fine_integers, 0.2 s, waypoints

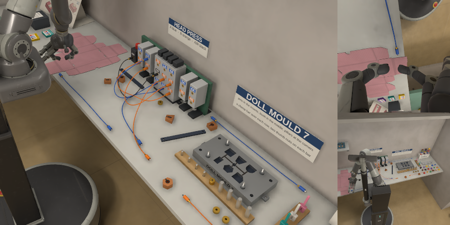R 315 350 119, -6 21 -97, -99 12 9, 19, tips 0 -23 158, 30 125 157, 0 20 160, -30 123 158. Base. Camera -28 -1224 1107, 42 62 -66, 86 -51 6
31548,35047,11850,-19979,22759,3080,1940,0,-2263,15764,3034,12453,15698,0,2007,16005,-3034,12345,15819,0,0,0

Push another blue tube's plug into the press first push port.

30251,35948,9435,-20602,22266,3121,1948,0,-2277,15743,3034,12445,15707,0,1996,16013,-3034,12504,15733,-1,0,-1
